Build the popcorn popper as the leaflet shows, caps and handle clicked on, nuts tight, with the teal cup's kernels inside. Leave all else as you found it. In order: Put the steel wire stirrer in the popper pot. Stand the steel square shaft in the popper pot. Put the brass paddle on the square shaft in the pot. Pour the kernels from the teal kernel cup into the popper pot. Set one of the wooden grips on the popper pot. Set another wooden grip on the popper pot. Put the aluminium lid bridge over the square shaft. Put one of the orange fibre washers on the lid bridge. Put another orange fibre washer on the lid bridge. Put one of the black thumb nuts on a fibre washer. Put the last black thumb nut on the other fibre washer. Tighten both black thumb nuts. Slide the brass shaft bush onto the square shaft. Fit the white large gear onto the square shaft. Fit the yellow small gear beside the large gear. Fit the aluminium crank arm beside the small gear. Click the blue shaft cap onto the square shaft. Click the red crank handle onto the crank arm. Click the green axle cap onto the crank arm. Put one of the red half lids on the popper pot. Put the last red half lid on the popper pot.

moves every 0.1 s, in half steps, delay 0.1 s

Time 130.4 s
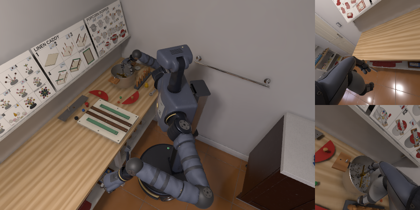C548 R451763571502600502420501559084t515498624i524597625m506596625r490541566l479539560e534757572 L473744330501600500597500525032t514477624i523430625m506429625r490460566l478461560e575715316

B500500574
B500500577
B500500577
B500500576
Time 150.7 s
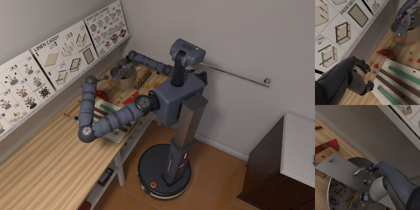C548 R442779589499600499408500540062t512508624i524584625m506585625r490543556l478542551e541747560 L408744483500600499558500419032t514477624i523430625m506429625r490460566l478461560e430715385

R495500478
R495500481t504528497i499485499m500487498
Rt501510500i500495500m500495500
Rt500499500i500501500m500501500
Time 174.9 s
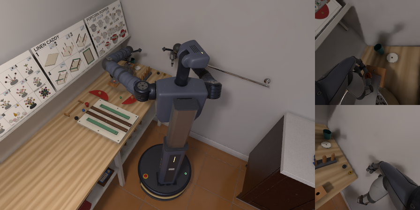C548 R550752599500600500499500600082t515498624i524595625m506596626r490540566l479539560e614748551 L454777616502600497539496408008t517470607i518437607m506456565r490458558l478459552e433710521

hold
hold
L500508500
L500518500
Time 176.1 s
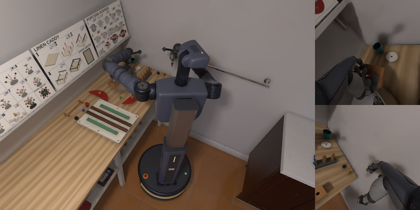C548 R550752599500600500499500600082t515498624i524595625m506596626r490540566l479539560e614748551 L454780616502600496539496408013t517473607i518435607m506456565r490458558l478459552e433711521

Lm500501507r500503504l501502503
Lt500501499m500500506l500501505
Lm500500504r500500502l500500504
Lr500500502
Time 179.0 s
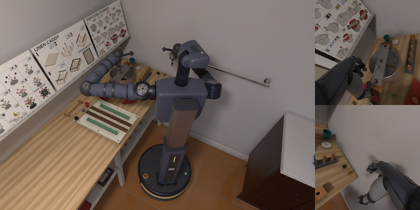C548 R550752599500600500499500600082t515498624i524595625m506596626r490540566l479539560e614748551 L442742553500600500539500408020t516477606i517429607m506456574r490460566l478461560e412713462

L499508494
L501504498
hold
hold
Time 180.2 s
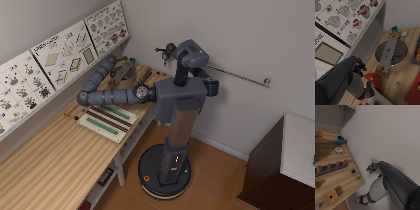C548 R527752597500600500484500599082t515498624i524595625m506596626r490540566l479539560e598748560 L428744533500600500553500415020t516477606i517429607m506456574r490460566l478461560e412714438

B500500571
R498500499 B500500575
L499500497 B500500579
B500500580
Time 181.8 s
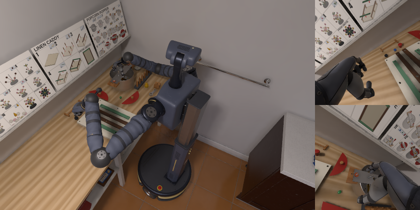C548 R443752550500600500426500567082t515498624i524595625m506596626r490540566l479539560e521748565 L406744438500600500594500467020t516477606i517429607m506456574r490460566l478461560e453714354

hold
hold
hold
R507496507500506500500
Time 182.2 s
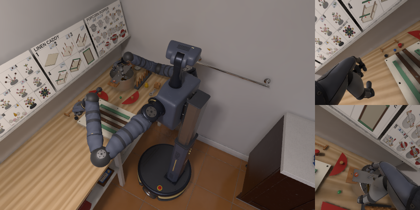C548 R443752550500600500426500567082t515498624i524595625m506596626r490540566l479539560e521748565 L406744438500600500594500467020t516477606i517429607m506456574r490460566l478461560e452714355

R517492515500512500500
R525490525500518500500e513488517
R532492532500524500500t500504500i500496500m500497499e522478530
R541494540500530500500t500512500i500488500m500489499e533460546
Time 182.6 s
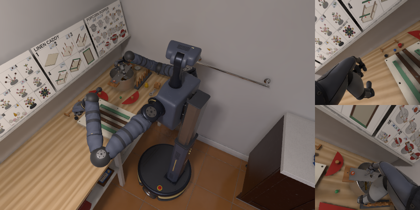C548 R448750555500600500435500576080t515499624i524594625m506595626r490540566l479539560e524746569 L406744438500600500594500467020t516477606i517429607m506456574r490460566l478461560e452714355

R547494546500534500500t500512500i500488500m500488500e543440557
R552496549500536500500t500511500i500488500m500488500e548434555
R552502549500538500500t500502500i500499500m500498500e549434549
R552514549498538499500t501514499i500493500m500494499r500500498l500501498e549446539
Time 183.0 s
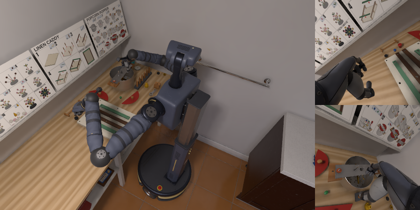C548 R459750565499600500457500590054t515512624i524580625m506582625r490540566l479539560e534733580 L406744439500600500594500467020t516477606i517429607m506456574r490460566l478461560e452714355

R549522549498538499500t500503500i500497500m500496500r499500500l501500500e547460531
R549528549501536498500t500499500i500499500m500499500e548474525
R549528549501536498500t500498500i500500499m500499501r500500501l500500501e546480521
R551528548500538500500i500499500e541476518
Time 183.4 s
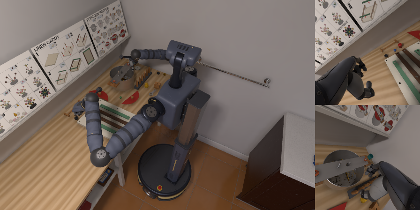C548 R470755575499600500483500599048t515515624i524578625m506579625r490540566l479539560e544726586 L406744439500600500594500467020t516477606i517429607m506456574r490460566l478461560e452714355

R551528548500538500500t500501500i500499500e542482516
R551528548500538500500e541486514
R552528549498536499500e536488510
R551528550499536497500e534492509
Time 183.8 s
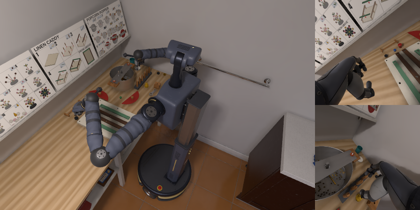C548 R481762586499600500511500599046t515516624i524577625m506578626r490540566l478539560e553723589 L406744438500600500594500467020t516477606i517429607m506456574r490460566l478461560e452714354

R549528549501538498500e531494507
R551528548500538500500e534494507
R551528548500538500500e532496506
R549528549500536500500e532488506
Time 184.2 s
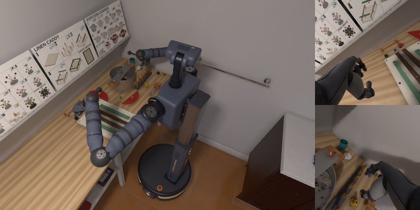C548 R492768596499600500539500592046t515516624i524577625m506578626r490540566l478539560e561722590 L406744438500600500594500467020t516477606i517429607m506456574r490460566l478461560e452714355

R549528549500536500500e526482504
R552528549501538498500e526476504
R551528548500538500500e524476503
R551528548500538500500e520480503
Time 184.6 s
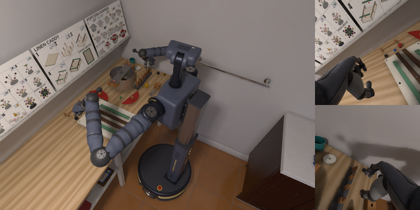C548 R503774607499600500563500578046t515516624i524577625m506578626r490540566l478539560e566718591 L406744438500600500594500467020t516477606i517429607m506456574r490460566l478461560e452714355

R551528548500538500500e518490502
R552528549500536500500e521502501
R551528548500536500500e516508501
R551532548501536498500
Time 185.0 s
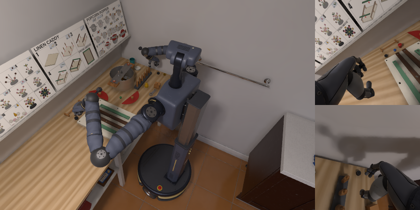C548 R512779616499600500580501561046t515516624i524577625m506578626r490540566l478539560e570717591 L406744438500600500594500467020t516477606i517429607m506456574r490460566l478461560e452714355

R547534546500536500500
R543538541500532500500
R536544534500526500500
R525546525500518500500
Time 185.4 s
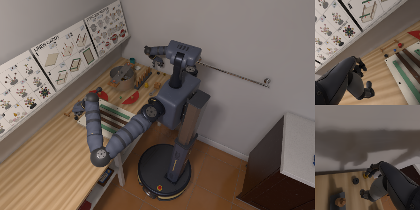C548 R523789626500600500593500537046t515516624i524577625m506578626r490540566l478539560e572721591 L406744439500600500594500467020t516477606i517429607m506456574r490460566l478461560e452714355

R517542515500512500500
R509532508
R503522502
R500510500
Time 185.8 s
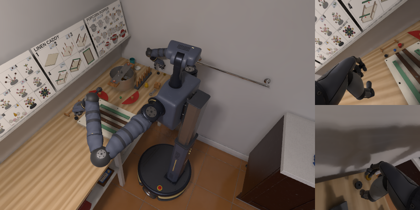C548 R525796628500600500595500532046t515516624i524577625m506578626r490540566l478539560e572724591 L406744439500600500594500467020t516477606i517429607m506456574r490460566l478461560e452714355

hold
hold
R500500500
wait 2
R498510499500502500500
R497522501
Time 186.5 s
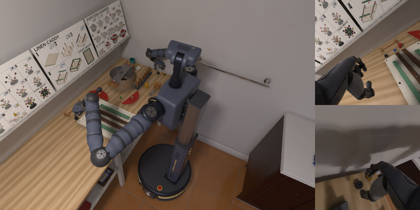C548 R525797628500600500595500532046t515516624i524577625m506578626r490540566l478539560e571724591 L406744438500600500594500467020t516477606i517429607m506456574r490460566l478461560e452714355

R497534501
R499540502e487510499
R500538500
R500530500t500504500i500496500m500495500
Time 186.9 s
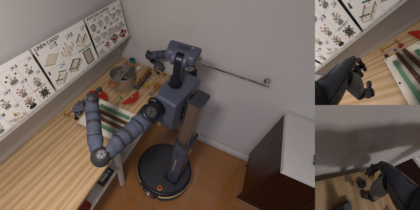C548 R525804628500600500595500531046t515516624i524577625m506578626r490540566l478539560e568727591 L406744438500600500594500467020t516477606i517429607m506456574r490460566l478461560e452715355

R500522500i500498500m500497499r500500499
R500514500t501513498i500494499m500493498r500500497l501500498
R500506500t500502500i500499500m500498500r500499500l501500500
R500502500t500510498i499494499m500494499r500500499l500500499
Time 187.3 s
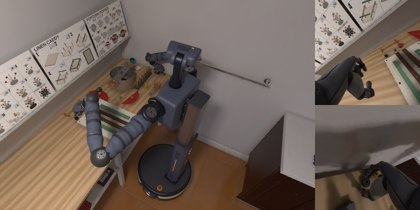C548 R525808628500600500595500531032t516525624i524572625m506572624r490540565l479539559e567729590 L406744438500600500594500467020t516477606i517429607m506456574r490460566l478461560e452715355

Rt499499501i500499501m500499501r500500501l500500501
Rt499501501i500497501m500496501
Rt500501501i501497501m500496501
Rt500504500i500494500m500495500
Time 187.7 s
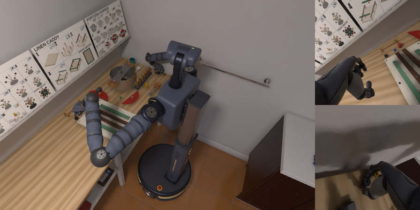C548 R525809628500600500595500531028t515526624i523570626m506568626r490540566l479539560e567729590 L406744438500600500594500467020t516477606i517429607m506456574r490460566l478461560e452715355

Rt500505500i500493500m500494500
Rt500499500i500493500m500499500
Rt501510497i499495498m500495497r500500499l500500499
Rt502522493i498492496m500491495r500500497l500500497
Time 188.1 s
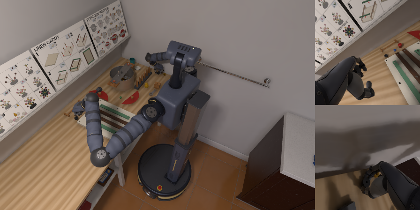C548 R525808628500600500595500531024t515525625i524564626m506565626r490540566l479539560e567729590 L406744438500600500594500467020t516477606i517429607m506456574r490460566l478461560e452715355

Rt502524492i498492496l501500497
Rt502521494i499491497m500492497r500500497
Rr500500497l501501498
Rt502519494l501500498
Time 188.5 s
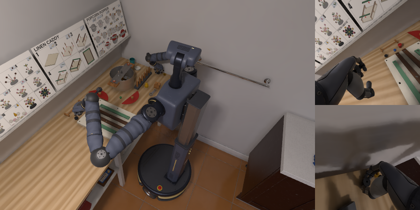C548 R525809628500600500595500531021t515529624i524565625m506565625r490540562l479539556e567729590 L406744438500600500594500467020t516477606i517429607m506456574r490460566l478461560e452715355

Rm500491497r500500497l500500498
R500498500l500500498
R500484500r500501497l500500498
R498468499
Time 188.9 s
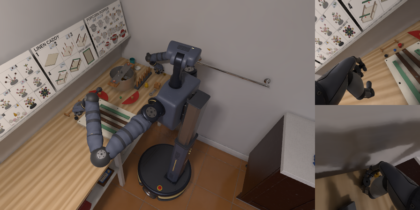C548 R525809628500600500595500531021t515529624i524565625m506565625r490540559l479540554e567729590 L406744438500600500594500467020t516477606i517429607m506456574r490460566l478461560e452715355

R494448499500496500500l500501498
R488434497501494498500
R479420496500490500500r499501499
R471412494500486500500t502520493i498489497m499490496l500501499e498462503
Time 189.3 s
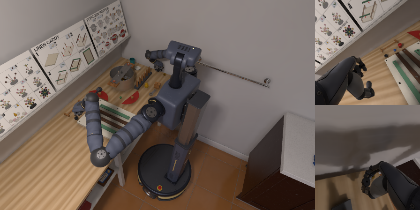C548 R523796628500600500594500534021t515529624i524565625m506565625r490541557l479541552e570723591 L406744438500600500594500467020t516477606i517429607m506456574r490460566l478461560e452715355

R465418492500484500500t502519494i498490497m500491496r500501499e489462503
R459430491500482500500r500502499
R445446490500476500500t502520494i498489497m500490497
R432458489500468500500t501519494m499491497
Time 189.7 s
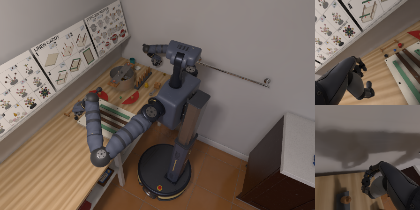C548 R514780626499600500589500546021t515529624i524565625m506565625r490543556l478541551e566717591 L406744438500600500594500467020t516477606i517429607m506456574r490460566l478461560e452714355

R424464486500464500500
R420462486500464500500
R420462486500464500500
R421462484500464500500
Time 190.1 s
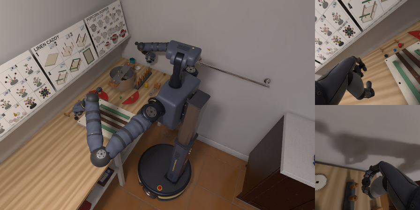C548 R498771623500600500574500568021t515529624i524565625m505565625r490543556l478541551e556714590 L406744438500600500594500467020t516477606i517429607m506456574r490460566l478461560e452714355

R421460484500462500500e455478489
R421462487500462500500e459474486
R422472485502464501500e457478485
R422484485502464501500
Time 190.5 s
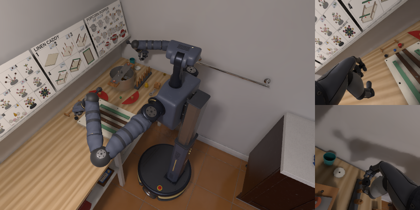C548 R481764620500600500552500585021t515529624i524565625m505565625r490543556l478541551e546709587 L406744438500600500594500467020t516477606i517429607m506456574r490460566l478461560e452714355

R422494485499464502500
R426504487499466502500t502520494m500490496
R435510488502470501500t502523492i498487496m500489495
R444512489502474501500t502525491i498486496m500487495
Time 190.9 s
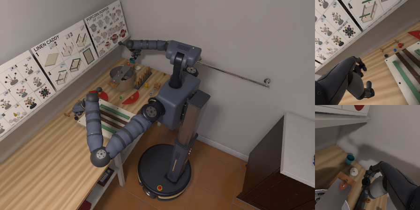C548 R465763617500600500529500596021t515529624i524565625m505565625r490543556l478541551e537709584 L406744438500600500594500467020t516477606i517429607m506456574r490460566l478461560e452714355

R456514492499478502500t502524492i498487496m500489496
R464514494499484502500t502521493i499489496m500490496
R477514495502490501500t502519494i499490497m500491497
R486514496502494501500
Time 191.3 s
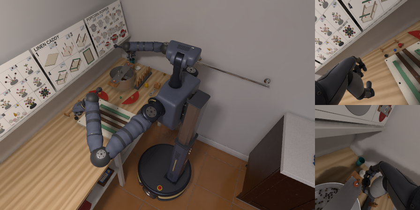C548 R455766616500600500515500599021t515529624i524565625m505565625r490543556l478541551e532711581 L406744438500600500594500467020t516477606i517429607m506456574r490460566l478461560e452714355

hold
hold
hold
R499512502501500498500
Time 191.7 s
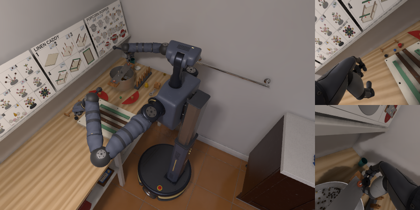C548 R454767615500600500513500599021t515529624i524565625m505565625r490543556l478541551e532712581 L406744438500600500594500467020t516477606i517429607m506456574r490460566l478461560e452714355

R499524502
R500528500501500498500
R500520500
R500510500
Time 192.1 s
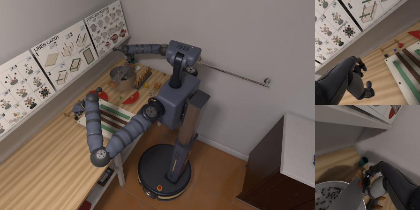C548 R454772616501600501513499599021t515529624i524565625m505565625r490543556l478541551e531714581 L406744438500600500594500467020t516477606i517429607m506456574r490460566l478461560e452714355

hold
hold
R501506498
R500510500t501514496i498492498m500493497
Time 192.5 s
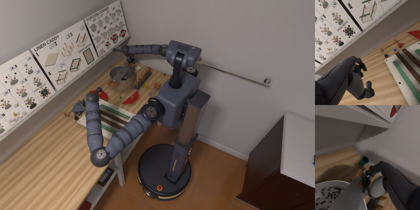C548 R454773615501600501513499599021t515529624i524565625m505565625r490543556l478541551e531715581 L406744438500600500594500467020t516477606i517429607m506456574r490460566l478461560e452714355

R500508500t500505499i499497499m500498499
Rt500499500i500501500m500501500
Rt500498500i500502500m500502500
Rt500497500i500503500m500503500
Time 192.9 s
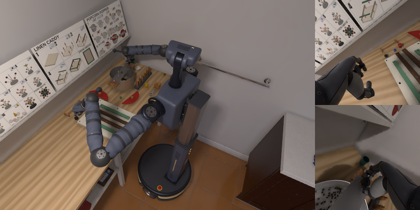C548 R454774616501600501513499599024t515527624i524567626m505566626r490543556l478541551e531715581 L406744438500600500594500467020t516477606i517429607m506456574r490460566l478461560e452714355

R502500501t500496500i500504500m500504500
Rt500494500i500506500m500507500r500498504l500499504
Rr500499503l500499503
Rm501503500r500498506l501498505
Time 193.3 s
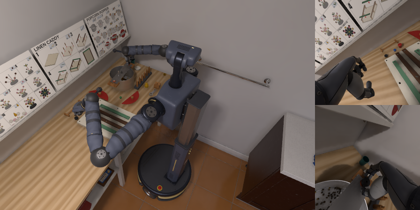C548 R454774616501600501513499599037t515521624i524573626m505573625r490542559l478541554e531715581 L406744438500600500594500467020t516477606i517429607m506456574r490460566l478461560e452714355

Rr500499504l500500503
Rr500500504l500500503
Rr500500502l500500502
Rr500500502
Rr500500502l501500501
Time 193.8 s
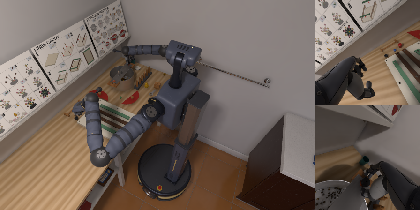C548 R454774616501600501513499599039t515520624i524574626m506574625r490541565l478540558e531715581 L406744438500600500594500467020t516477606i517429607m506456574r490460566l478461560e452714355

Rr500500502l501500501
Rr500499501
Rl500499501 Lt501502504i499496506m500500504
Lt501510513i500485515m499497522
Lt502523517i503474516m499475542
Lt498530511i506473508m500451542
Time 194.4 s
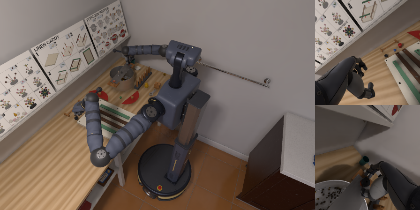C548 R454774616501600501513499599039t515520624i524574626m506574625r490540566l479539559e531715581 L406744438500600500594500467042t518489620i517412623m505451600r490460566l478461560e452714355

Lt498523503i505486502m501444525
Lt498511499i504495500m501465507
Lt499504500i502497500m501483501
hold
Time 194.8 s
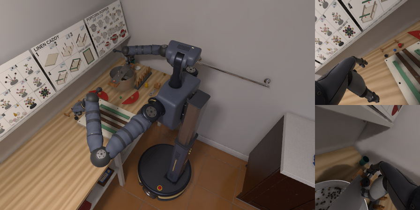C548 R454774616501600501513499599039t515520624i524574626m506574625r490540566l479539559e531715581 L406744438500600500594500467096t516511623i523396625m506398625r490460566l478461560e452714355

Lt500497501i500502500m500503500
R500490500500496500500 L497496505500496500500t500484502i500513501m500511500
R500478500500492500500e510480504 L491492511500492500500t500483501m500512500
R500472500500486500500 L481492519500484500500t500487500i500508499m500512500
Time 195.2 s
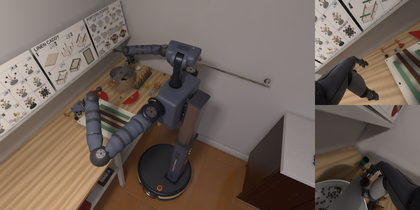C548 R454772616501600501511499599039t515520624i524574626m506574625r490540566l479539559e531715581 L405744439500600500595500468083t515502625i523405627m506403625r490460566l478461560e452714355

R500476500500478500500 L475496525500478500500t500490500i500508499m500512500
R502480501500470500500 L472512530500476500500t500493500i500511500m500512500
R502480501500466500500 L469530535500474500500t500493500i500512500m500510500
R502480501500464500500 L465552537500468500500i500505500m500505500
